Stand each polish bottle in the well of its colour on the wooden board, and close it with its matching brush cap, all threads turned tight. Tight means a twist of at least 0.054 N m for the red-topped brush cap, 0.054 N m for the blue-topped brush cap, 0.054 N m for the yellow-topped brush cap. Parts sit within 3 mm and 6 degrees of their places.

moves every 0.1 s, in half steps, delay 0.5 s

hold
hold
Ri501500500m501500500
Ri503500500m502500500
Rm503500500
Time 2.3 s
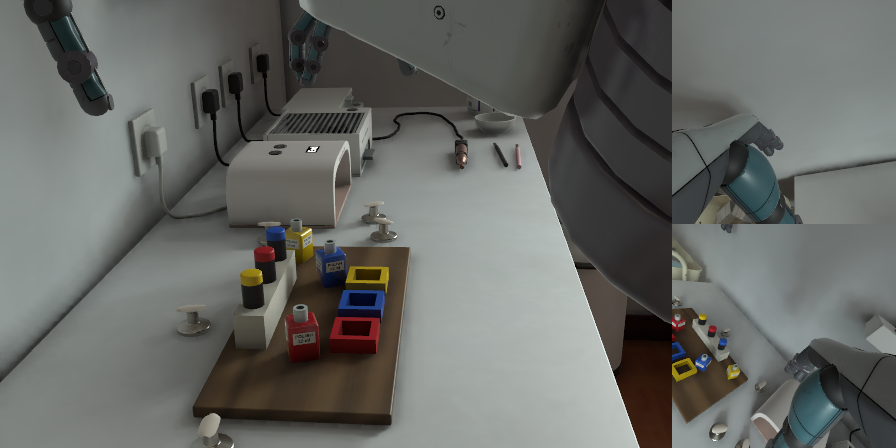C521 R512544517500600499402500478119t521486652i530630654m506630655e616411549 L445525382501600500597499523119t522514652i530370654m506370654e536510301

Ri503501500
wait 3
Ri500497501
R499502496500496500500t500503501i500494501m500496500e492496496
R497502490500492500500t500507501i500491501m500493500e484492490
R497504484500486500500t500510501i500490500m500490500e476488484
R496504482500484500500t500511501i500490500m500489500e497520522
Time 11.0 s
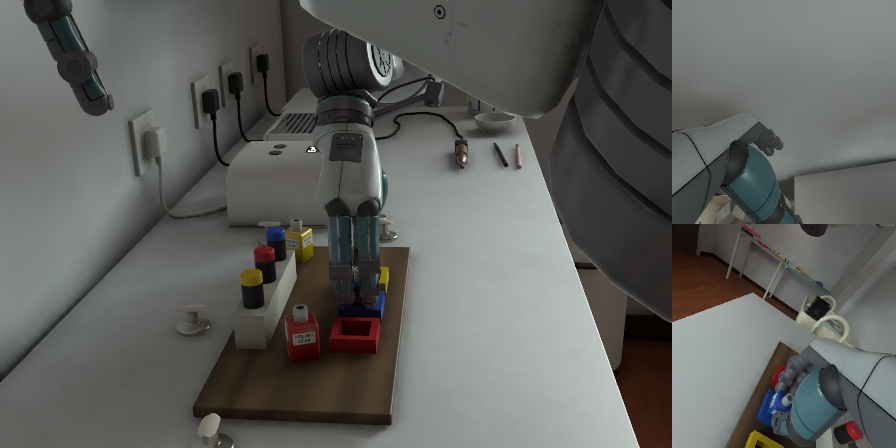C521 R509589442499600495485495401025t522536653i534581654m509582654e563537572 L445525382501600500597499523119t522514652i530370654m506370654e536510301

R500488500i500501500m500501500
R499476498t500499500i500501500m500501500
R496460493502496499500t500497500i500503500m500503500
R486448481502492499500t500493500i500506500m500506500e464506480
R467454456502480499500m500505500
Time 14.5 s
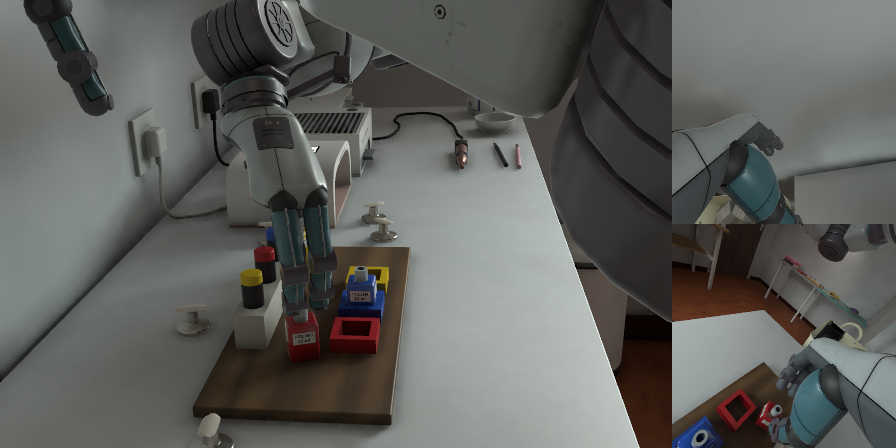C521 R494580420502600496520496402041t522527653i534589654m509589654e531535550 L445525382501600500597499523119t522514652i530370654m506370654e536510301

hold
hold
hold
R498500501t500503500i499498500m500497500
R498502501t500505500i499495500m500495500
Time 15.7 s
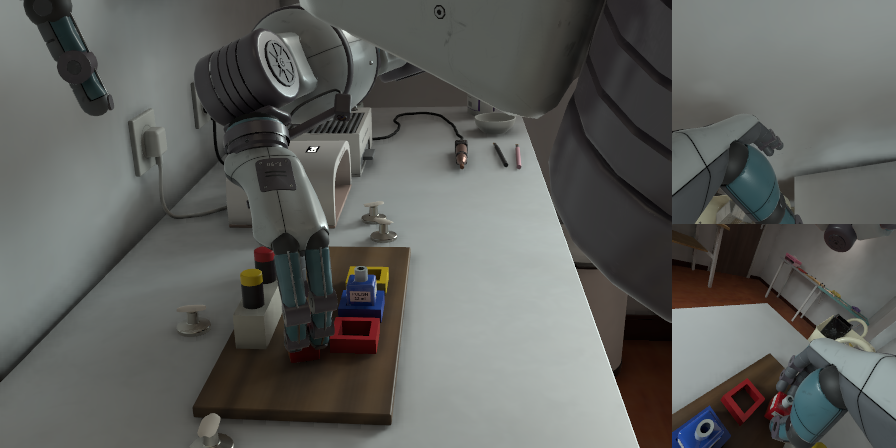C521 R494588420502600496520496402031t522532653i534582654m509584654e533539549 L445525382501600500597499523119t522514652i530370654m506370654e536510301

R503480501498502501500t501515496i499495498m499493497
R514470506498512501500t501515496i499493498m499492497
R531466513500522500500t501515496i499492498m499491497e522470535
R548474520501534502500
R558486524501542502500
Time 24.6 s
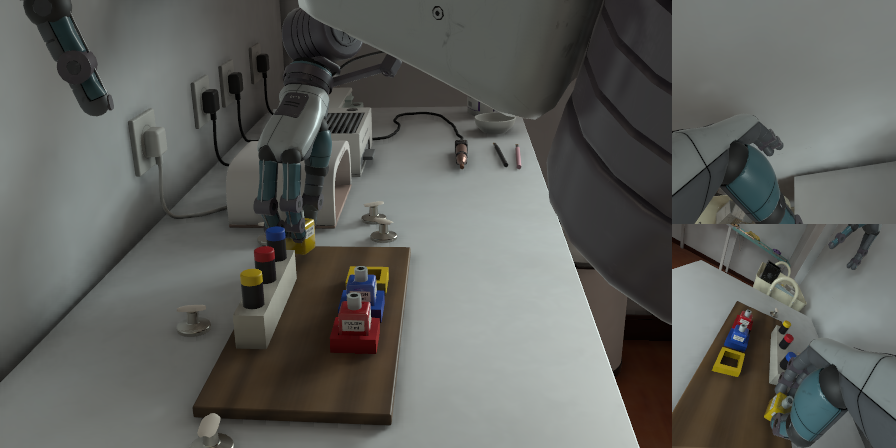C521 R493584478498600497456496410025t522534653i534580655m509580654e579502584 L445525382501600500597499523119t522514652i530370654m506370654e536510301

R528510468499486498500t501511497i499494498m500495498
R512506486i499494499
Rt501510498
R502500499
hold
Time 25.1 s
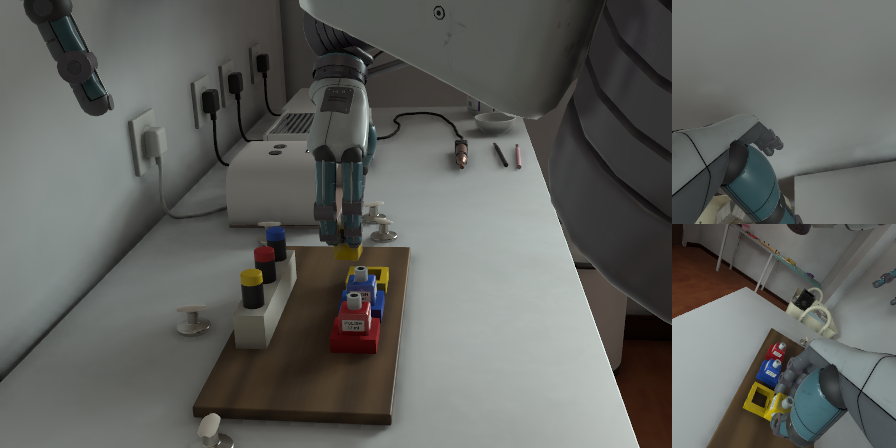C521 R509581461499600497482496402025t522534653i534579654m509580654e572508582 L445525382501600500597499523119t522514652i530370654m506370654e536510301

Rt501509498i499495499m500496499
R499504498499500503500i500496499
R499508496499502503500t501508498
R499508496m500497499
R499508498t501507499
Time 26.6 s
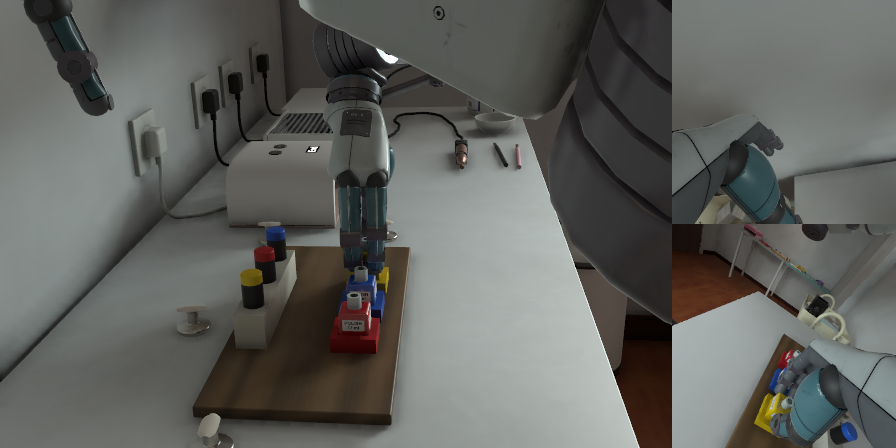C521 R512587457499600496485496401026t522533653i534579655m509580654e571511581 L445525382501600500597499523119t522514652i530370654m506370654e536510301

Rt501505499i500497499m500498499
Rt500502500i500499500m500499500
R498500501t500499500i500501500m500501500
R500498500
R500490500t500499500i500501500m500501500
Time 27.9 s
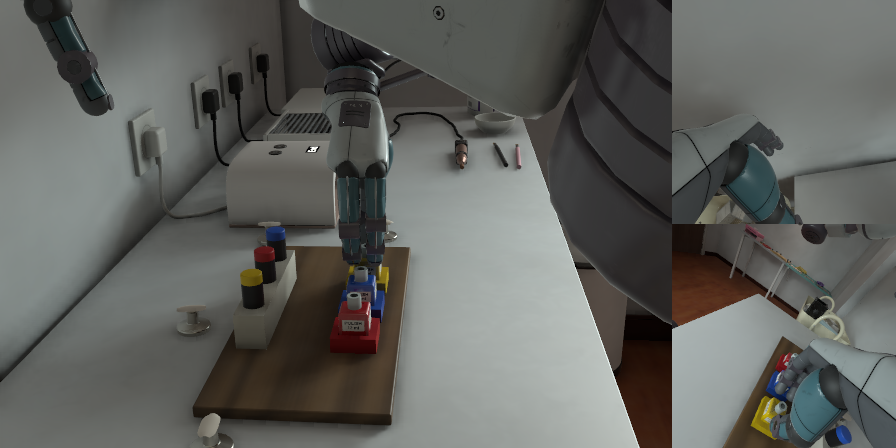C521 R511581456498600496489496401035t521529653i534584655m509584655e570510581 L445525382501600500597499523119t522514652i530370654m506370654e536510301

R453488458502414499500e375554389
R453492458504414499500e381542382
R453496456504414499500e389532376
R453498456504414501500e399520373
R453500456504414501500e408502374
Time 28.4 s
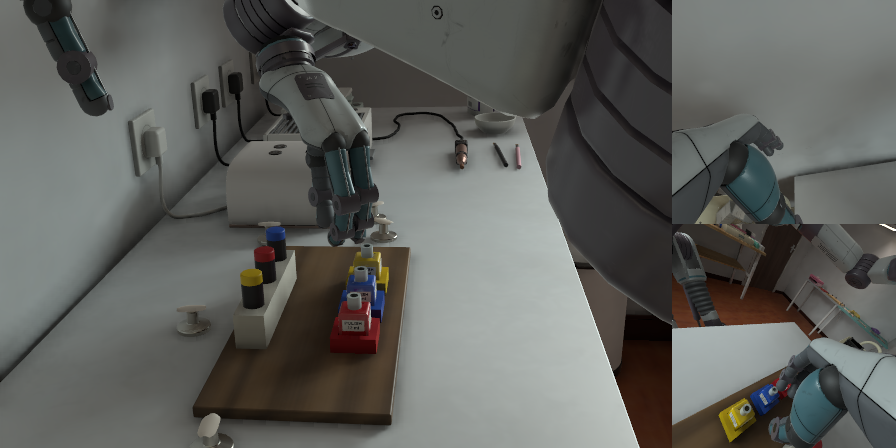C521 R500573447501600495559495420040t521528653i534588655m509588655e544526564 L445525382501600500597499523119t522514652i530370654m506370654e536510301

R455502458504416501500e416466388
R458504461504420501500e424430400
R465504469504436501500e442426422
R476508478503456501500e464448446
R487508492503478501500e483474474
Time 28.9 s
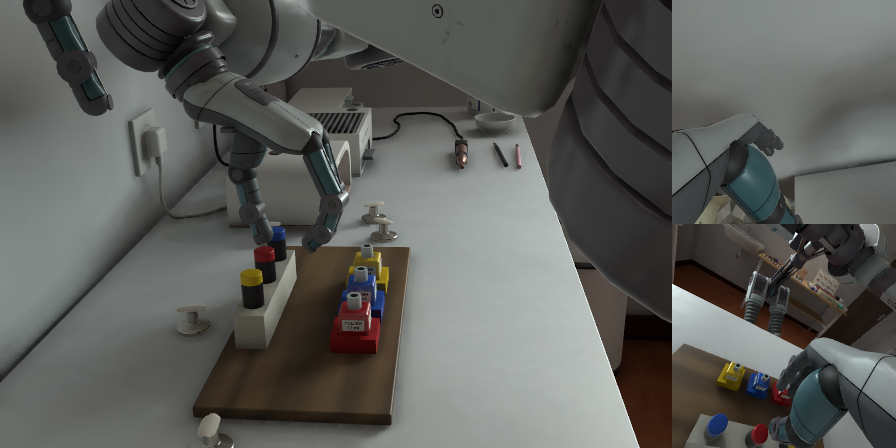C521 R488572436504600498599495486040t521528653i534588655m509588655e517532533 L445525382501600500597499523119t522514652i530370654m506370654e536510301

R496502499501492502500
hold
R500498500
hold
hold
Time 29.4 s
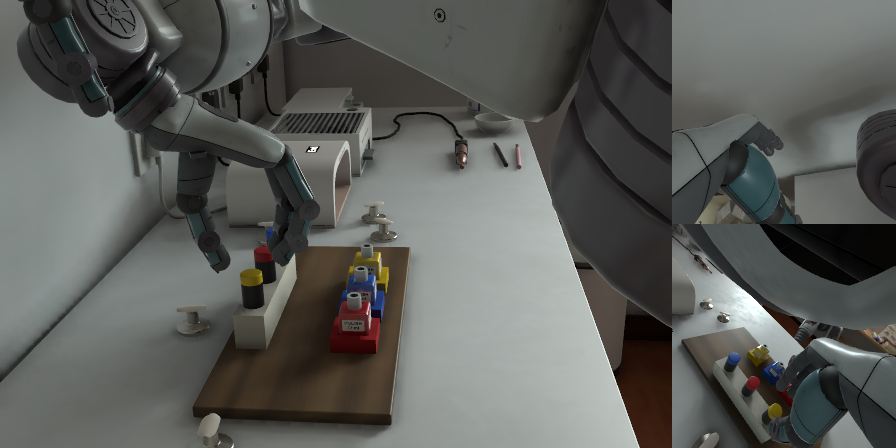C521 R481573430505600502596495528040t521528653i534588655m509588655e504519515 L445525382501600500597499523119t522514652i530370654m506370654e536509301

R500510500t500505500i500495500m500496500e501496502
R500518500t500503499i500498499m500498499e497488499
R499526498t500509499i499495499m500496499e498484501
R499528498t500502500i500498500m500497500e495478497
R499526498t500502500m500498500e498482501
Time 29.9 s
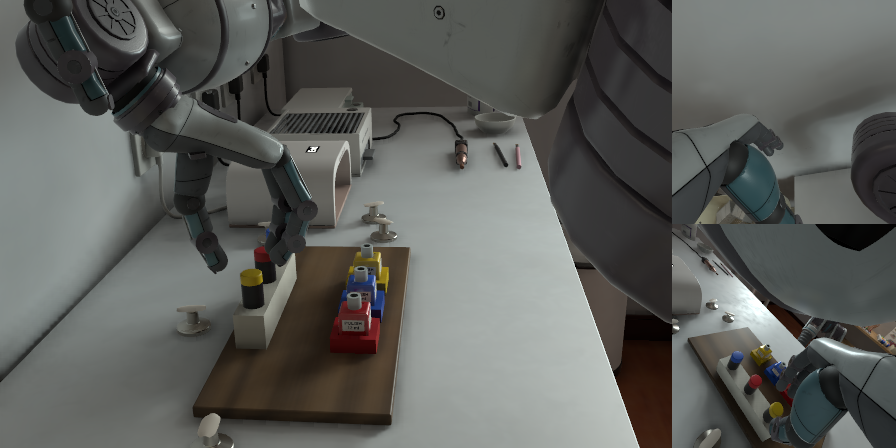C521 R481573430504600501596496528040t521528653i534588655m509588655e504519515 L445525382501600500597499523119t522514652i530370654m506370654e536510301

R500518500t501508498i500495499m499495499e497484499
Rt500499500i500499500m500499500
hold
hold
hold
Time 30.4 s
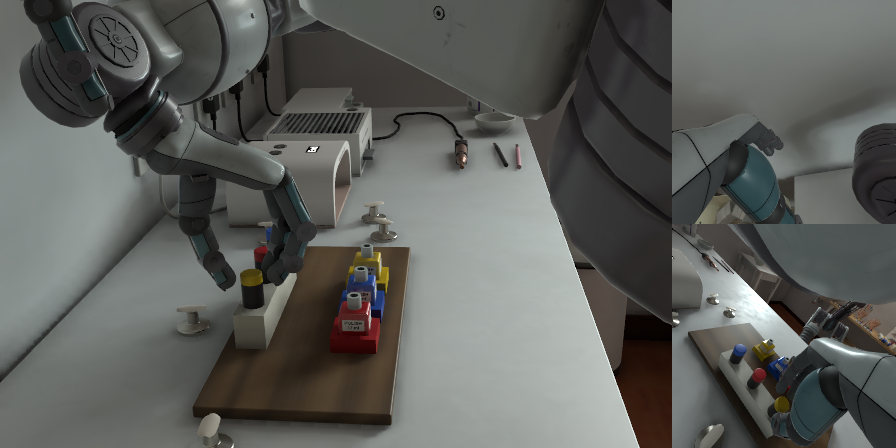C521 R481579430504600501596496528029t522534653i534583655m509584654e503515515 L445525382501600500597499523119t522514652i530370654m506370654e536510301

R498502501t500500501i500499500m500499500
Rt500504500i500495500m500495500e497484499
Rt500508500
Rt500505500i500495500m500495500e498478501
Rt500504500i500495500m500495500
Rt500504500
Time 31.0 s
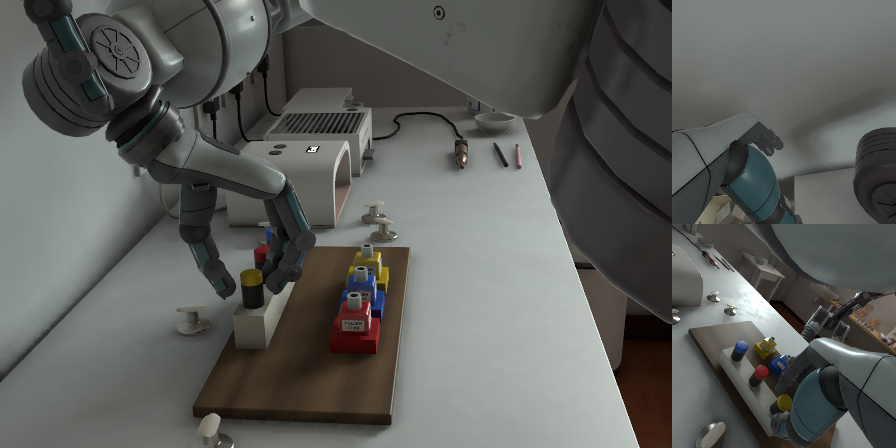C521 R481580430504600501596496528029t521533653i534582655m509582654e503514515 L445525382501600500597499523119t522514652i530370654m506370654e536510301

Rt500506498i500498499m500498499
R500498500t501512496i499496498m499497498
R500490500t502516495i499494498m499494497e501486502
R500478500i499493498e498470501
R500462500t501515496i499492498m500492497e499456503
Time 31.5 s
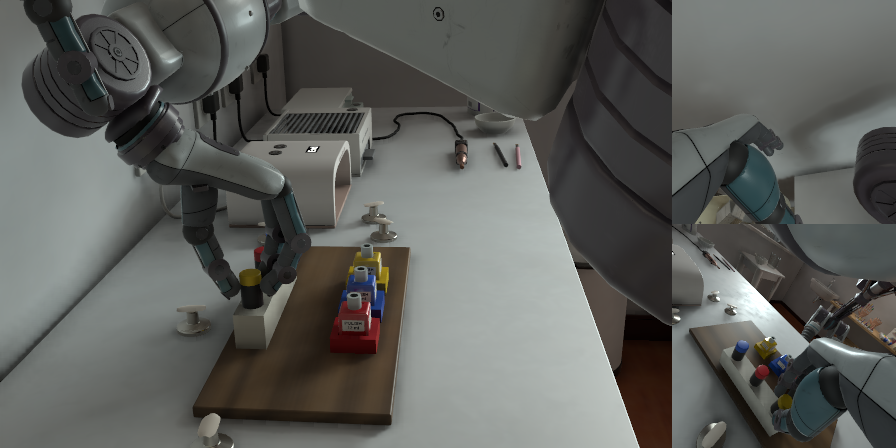C521 R481580430504600501596496528017t521539653i534576655m509576655e503510515 L445525382501600500597499523119t522514652i530370654m506370654e536510301

R505450503500498500500e502456508
R521446519498486501500i498492497e508440518
R544456539500472500500e513438529
R564470555500462500500e521440540
R573480565500456500500e527434544
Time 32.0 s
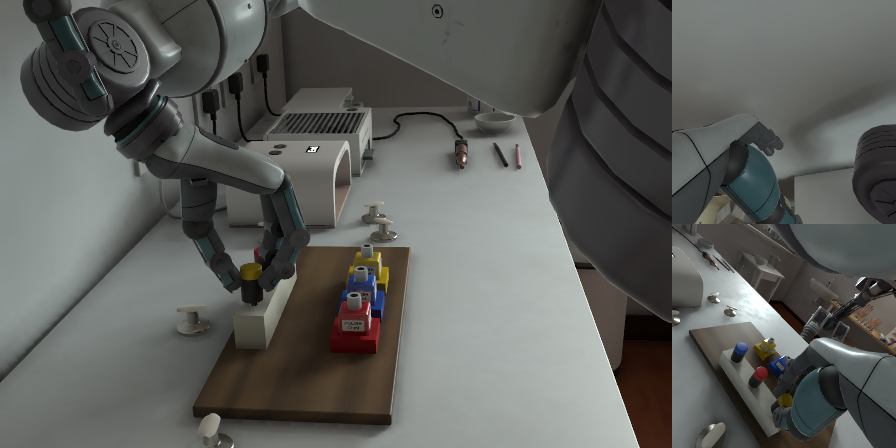C521 R481577430504600501596496528013t522542652i534575654m509576654e502504515 L445525382501600500597499523119t522514652i530370654m506370654e536510301

R578490568499452498500e531442545
R578496568501452497500e530470549
R570500562502458499500e529488545
R559506553502464499500e525496538
R541512537501474497500
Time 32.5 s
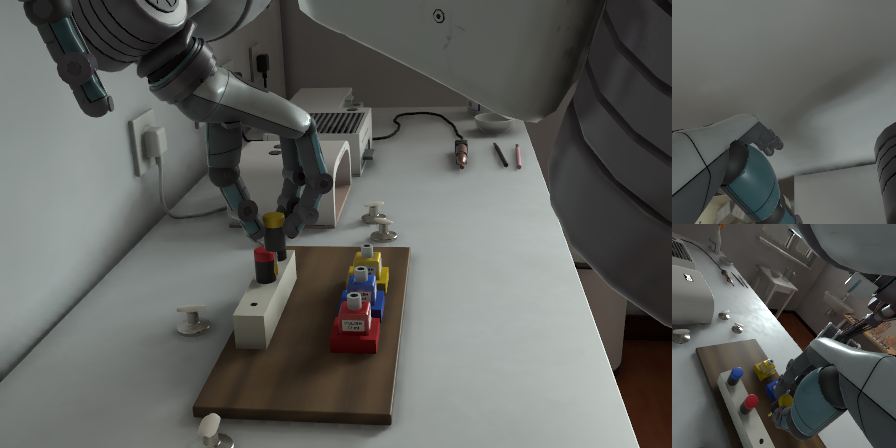C521 R491566439502600501587497549013t521542653i534574654m509576654e507488523 L445525382501600500597499523119t522514652i530370654m506370654e536510301

R524508522501484497500
R512506511502492499500
R505502503
hold
hold
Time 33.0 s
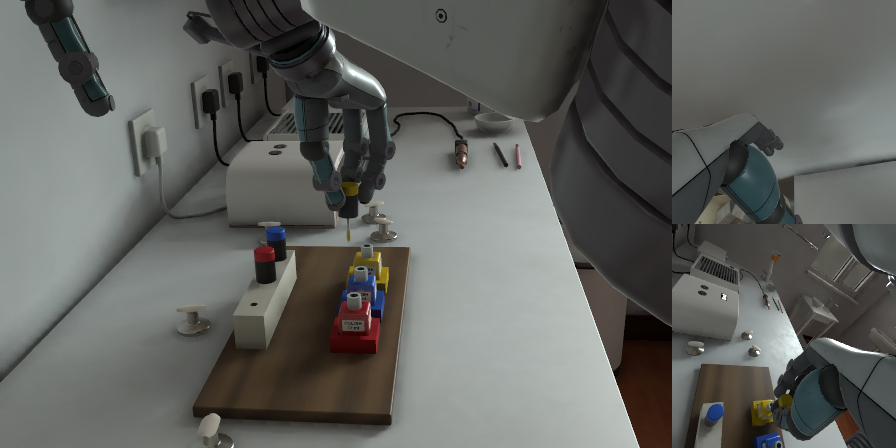C521 R509566455501600502563497578013t521542653i534574654m509576654e514484535 L445525382501600500597499523119t522514652i530370654m506370654e536510301

R499502498499500498500
R499504498501500497500
R499508498
R501510497502500499500
R500510500
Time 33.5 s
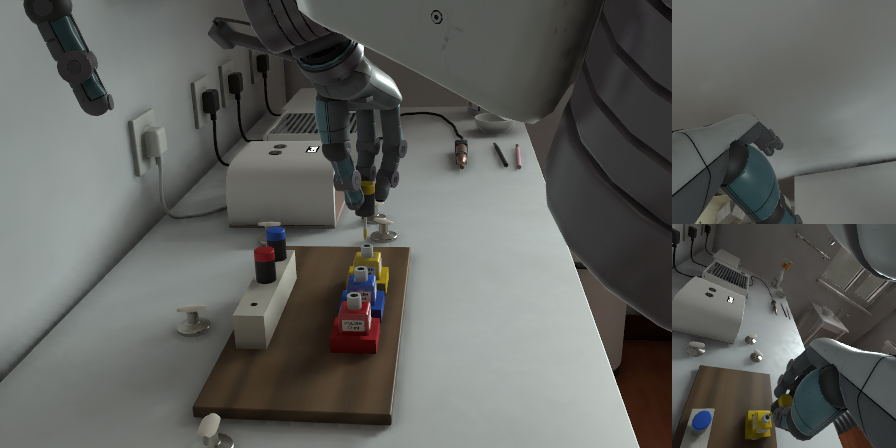C521 R511567457502600503558497581013t521542653i534574654m509576654e515484536 L445525382501600500597499523119t522514652i530370654m506370654e536510301

R500510500
R500512500
R500512500
R500512500
R500512500
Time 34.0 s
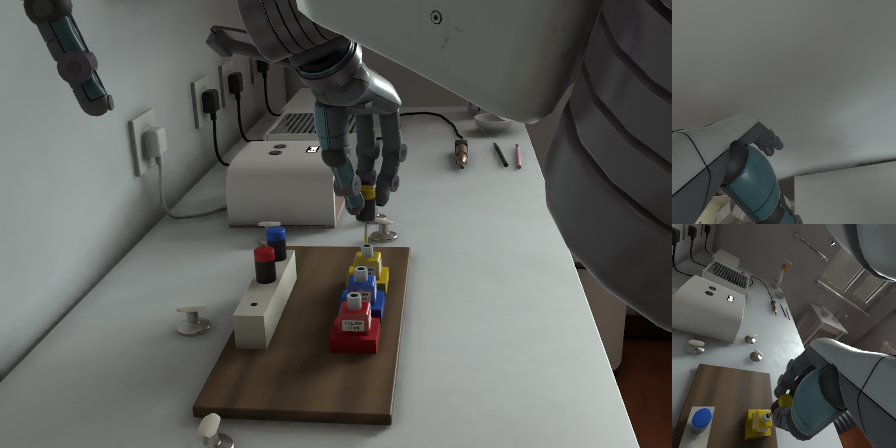C521 R511569457503600504558495581013t521542653i534574654m509576654e514485535 L445525382501600500597499523119t522514652i530370654m506370654e536510301

R500510500
R501510502
R501512502
R500512500
R500510500
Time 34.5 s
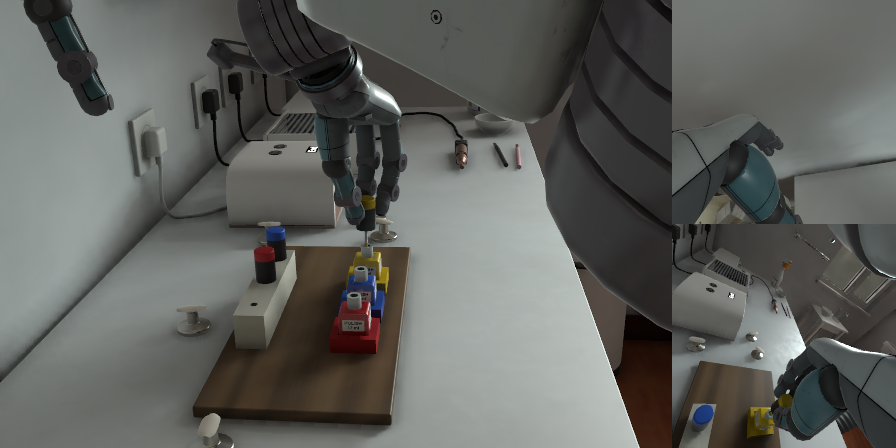C521 R511572457503600504558495581013t521542653i534574654m509576654e513487534 L445525382501600500597499523119t522514652i530370654m506370654e536510301

R500510500500496500500
R500512500500490500500e496496495
R501508497500480500500
R501504497500470500500
R501504497500466500500e491482484
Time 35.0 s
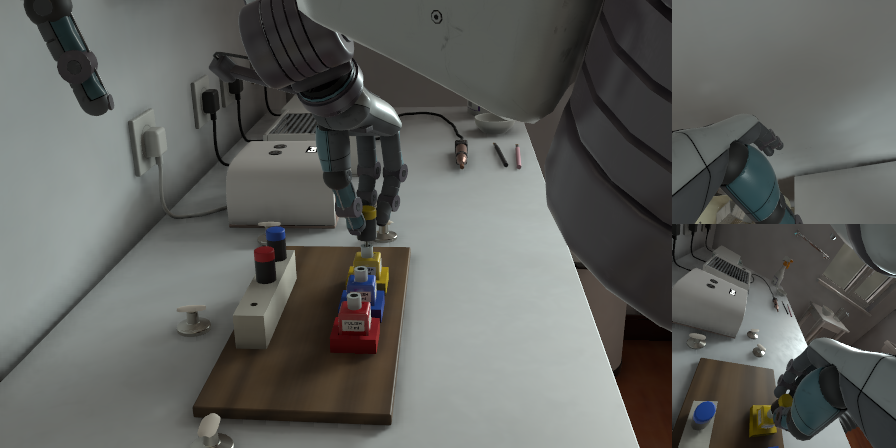C521 R511575457503600504558495581013t521542653i534574654m509576654e513489534 L445525382501600500597499523119t522514652i530370654m506370654e536510301

R502502499498464501500t502515495i499493498m499491496e495462483
R502500499501466502500
R502502499501468502500
R502506499500474500500
R500506500500482500500e498494494
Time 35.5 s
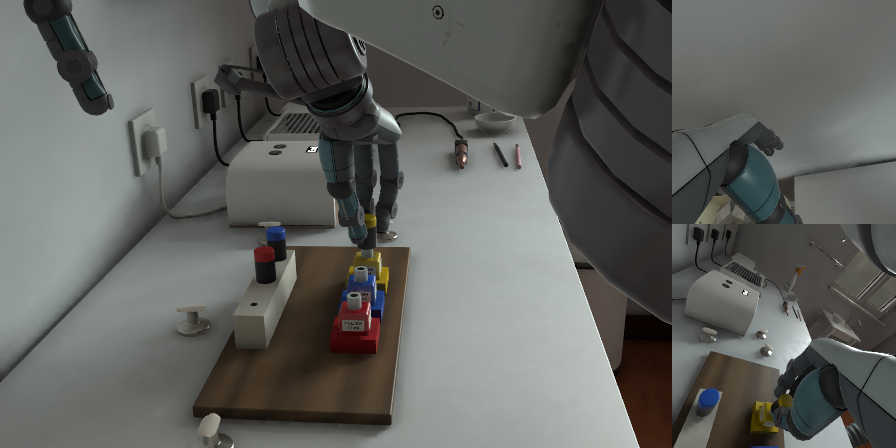C521 R511577457503600504543495590013t521542653i534574654m509576654e511487531 L445525382501600500597499523119t522514652i530370654m506370654e536510301

R500508500500490500500
R500506500
R500502500
hold
hold
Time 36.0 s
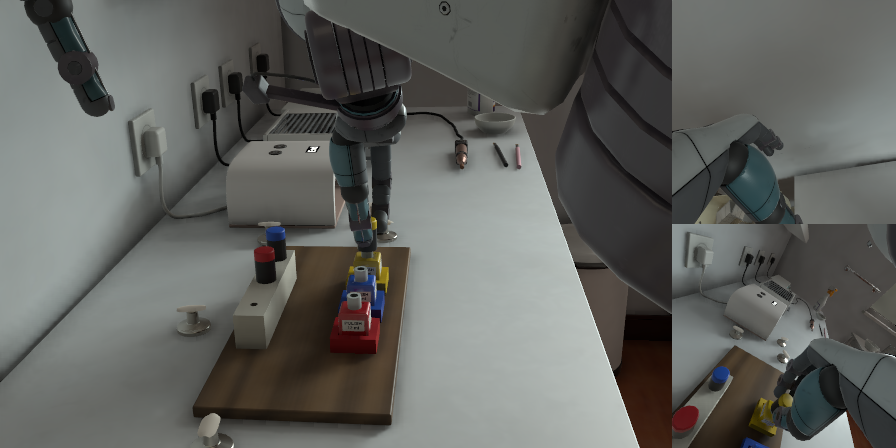C521 R511578456501600505517495598012t522542653i534575654m508575654e510483528 L445525382501600500597499523119t522514652i530370654m506370654e536509301

hold
R498502501500524500500
R498502501500550500500
R496504501500574500500e507516517
R496504501499590498500e513514527
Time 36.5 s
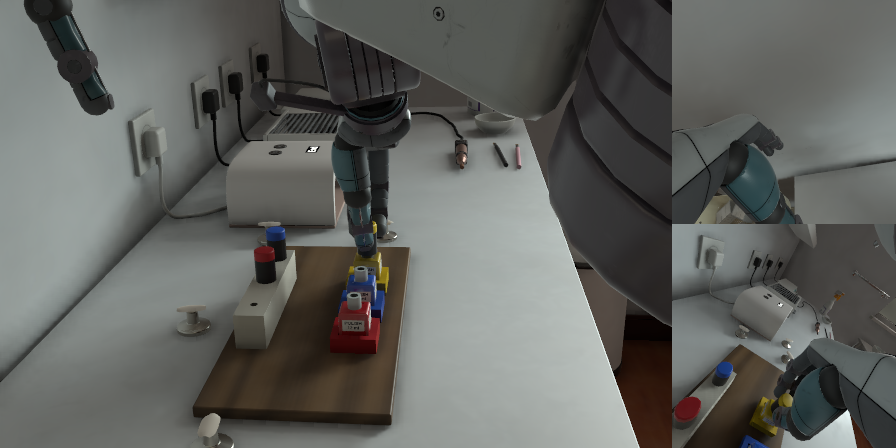C521 R511579457501600505514495599012t522542653i534575654m508575654e510483528 L445525382501600500597499523119t522514652i530370654m506370654e536510301

R497504503499600498500
R497504503499604498500e535518556 Le500504500
R497504505499606498500
R497504505500606500500e555516575 Le500500500
R499504504498606501500
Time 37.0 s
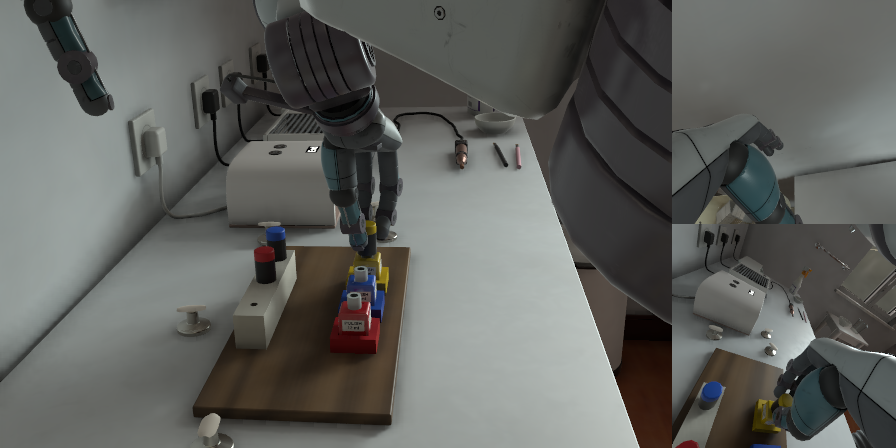C521 R511579457502600504560495580012t522543653i534575654m508575654e512486532 L445525382500600500597500523119t522514652i530370654m506370654e536509301

R499504504497606499500e578518588
R500504506497606499500
R501504504498606501500e597518587
R504504505498606501500
R503504503498606501500t500515495i498492497m500492497e611520578
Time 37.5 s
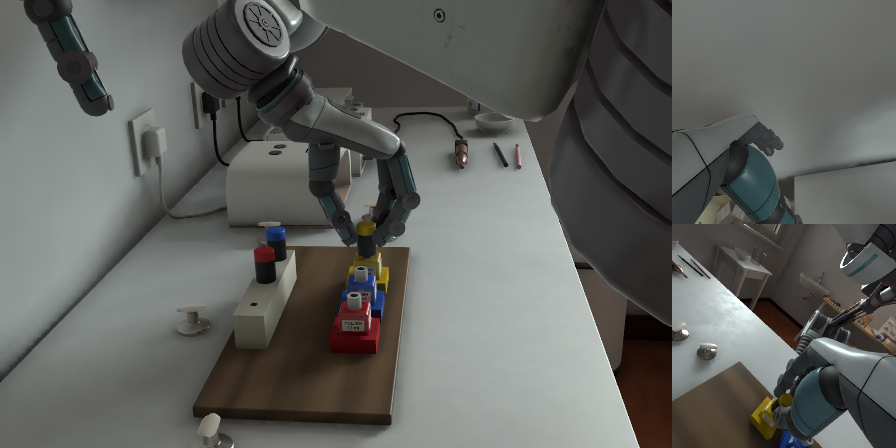C521 R511579457504600501600496497012t522543653i534575654m508575654e524491549 L445525382501600500597499523119t522514652i530370654m506370654e536510301

R503504503498600501500
R503504503496592501500
R503504501496582501500
R503504501498572501500
R503506501498566501500
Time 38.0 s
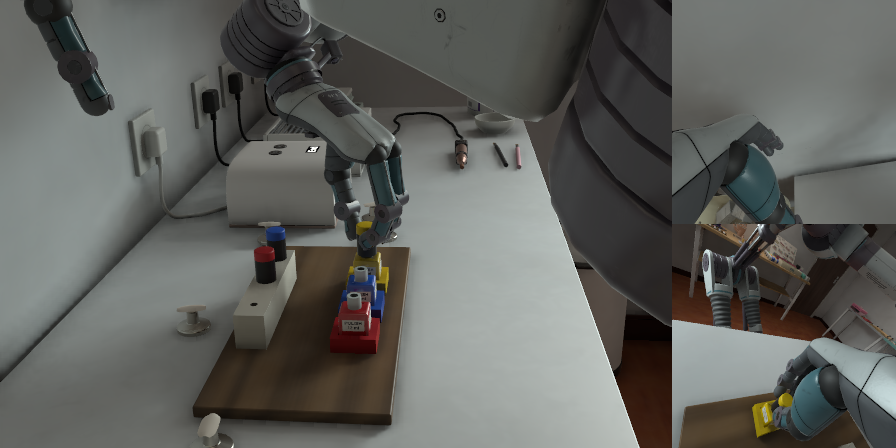C521 R511580458503600498545497411012t522542652i534574654m509575654e549495571 L445525382501600500597499523119t522514652i530370654m506370654e536510301

R503504501499562503500
R504504501501558502500
R502504499500546500500
R500504500498524501500
R500504500
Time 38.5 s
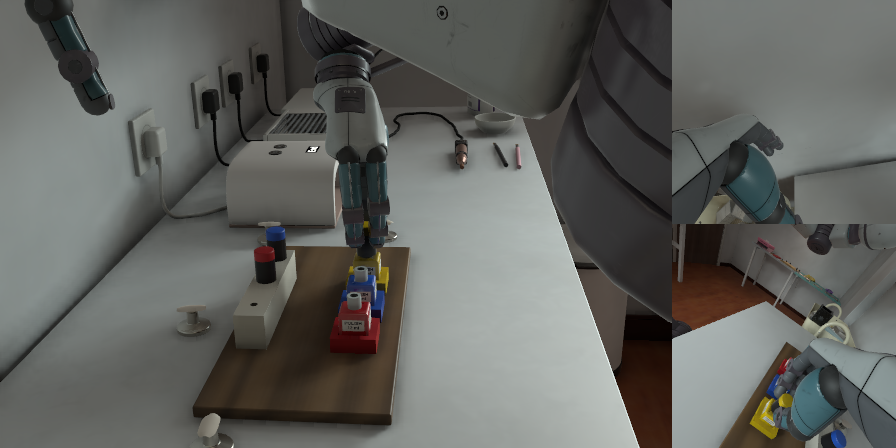C521 R512580459501600496483496402012t521542652i534574654m509575654e570501581 L445525382501600500597499523119t522514652i530370654m506370654e536510301

R500504500501502502500
hold
hold
hold
Rt501508498i499496499m500495498
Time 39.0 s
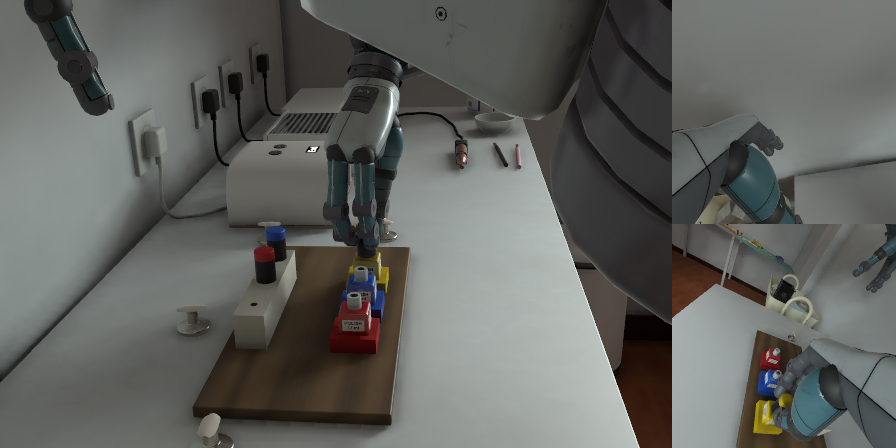C521 R512580459499600496453495412012t521542652i534574654m509575654e576502583 L445525382501600500597499523119t522514652i530370654m506370654e536510301

R501502502t500501500i500499500m500499500
Rt500499500i500501500m500501500
R498502501500496500500
R499504503500476500500t500499500i500501500m500501500
R499504503500456500500i500501500m500501500
R499502503500444500500t500496500i500505500m500505500
R498500501499438498500t500493500i500507500m500507500
R498498501499436498500
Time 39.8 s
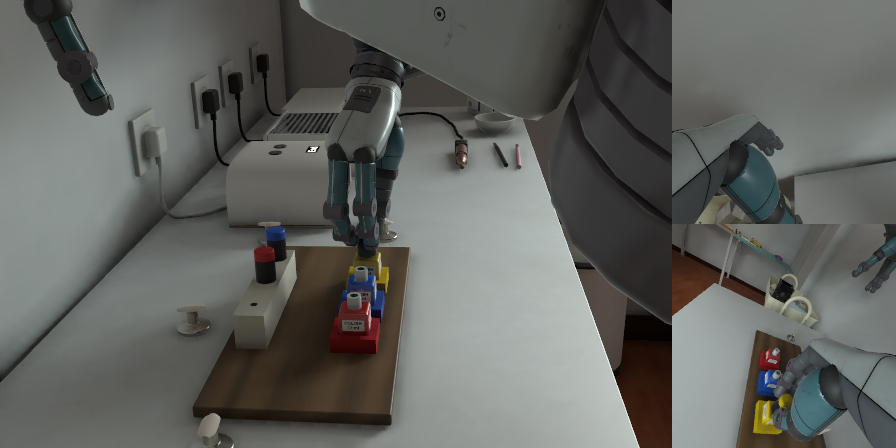C521 R512580459498600496453495412015t521541653i534576654m509577654e576502583 L445525382501600500597499523119t522514652i530370654m506370654e536510301

R497498499500428500500i500503500m500502500e428480470
R497500499500416500500
R496498499500406500500i500499500
R496500499500400500500e392480436
R495500497502396499500
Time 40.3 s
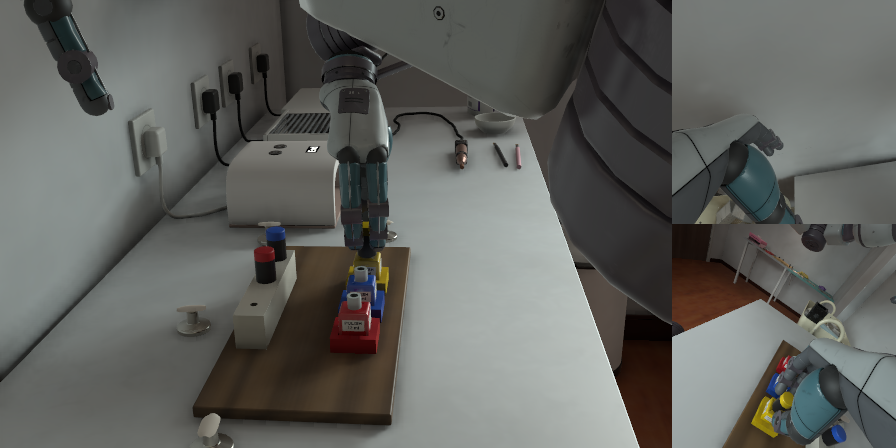C521 R512580459501600495501495400028t521534653i534583654m509583654e568501580 L445525382501600500597499523119t522514652i530370654m506370654e536510301

R495500497503394501500
R497500497503394501500e399486414
R499500496503394501500e407480412
R499500496505394503500
R499500496505394503500e427472414 Le500504500
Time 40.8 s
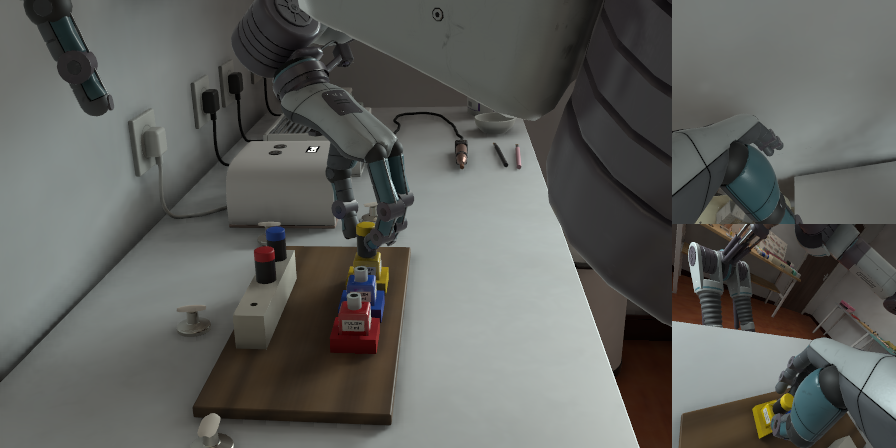C521 R511580459503600495577494436029t521533653i534582654m509583654e543496566 L445525382501600500597499523119t522514652i530370654m506370654e536510302

R499500496503394503500e437462419
R501498496503394503500
R501498497504396505500e460480441
R499498498502398506500
R502498499502408506500e482484470
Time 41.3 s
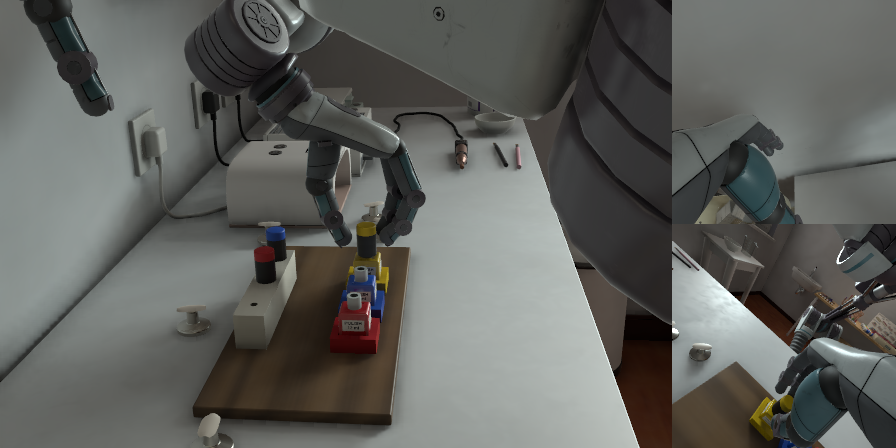C521 R511580458505600499593496537029t521533653i534582654m509583654e521491545 L445525382501600500597499523119t522514652i530370654m506370654e536510302

R502500499501426504500
R499498498501452504500
R500500500501478502500
hold
hold
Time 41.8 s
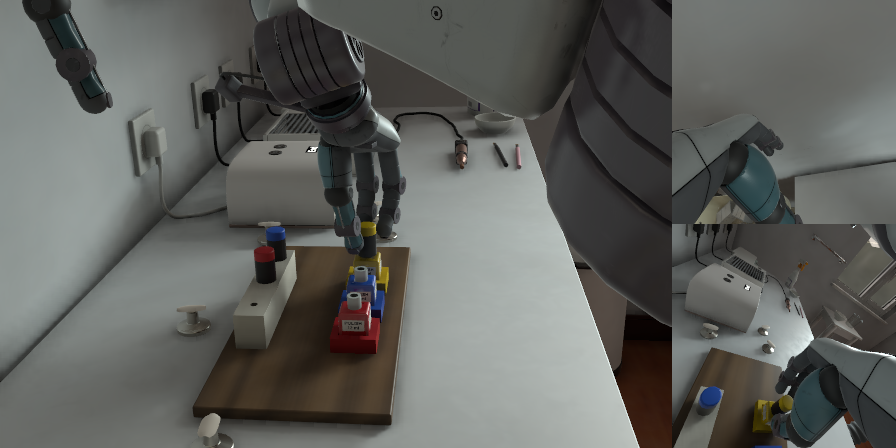C521 R511579457502600502529497596029t521533653i534582654m509583654e512486532 L445525382501600500597499523119t522514652i530370654m506370654e536510302

hold
R499498498t500502500i500498500m500498500
R499496498t500506500i500494500m500494500e498490494 Le498500501
Rt500509500i500491500m500491500
Rt500503500i500496500m500496500
Rt500503500i500496500m500496500
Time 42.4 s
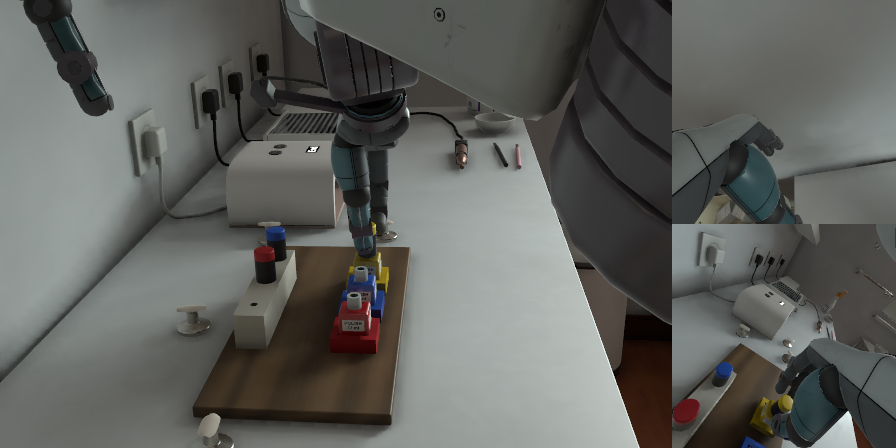C521 R511579457501600503513497599029t521533653i534582654m509583654e511485531 L445525382501600500597499523119t522514652i530370654m506370654e536510302

R500502500500504500500i499499500m500499500
R500502500500524500500t501509498i499496499m500497499
R498502501500546500500t502515495i499494497m500494497
R496502501500572500500t502516495i499493498m500493497e504514513
R496502501502592499500t502516495i499492498m500492497
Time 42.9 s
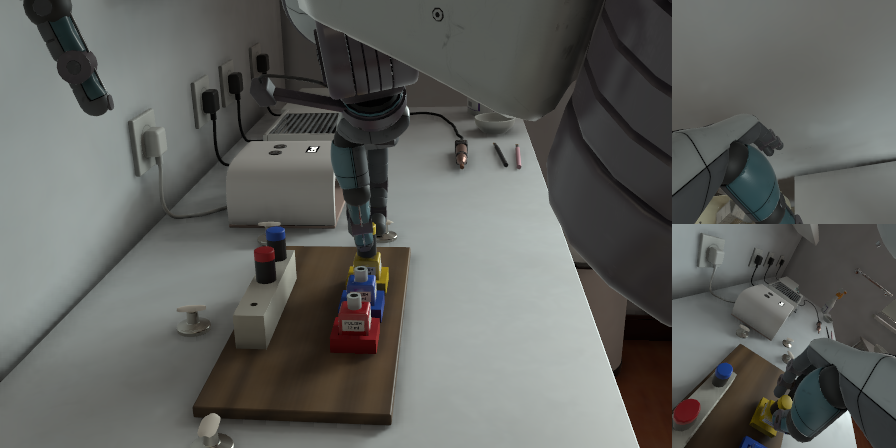C521 R511579457501600503514497599017t521539653i534575654m509576654e511484531 L445525382501600500597499523119t522514652i530370654m506370654e536510301

R499502503499600498500e522514537
R499502503499604498500
R497502503500606500500e543516562
R497502505499606498500
R499502504497604499500e565514578
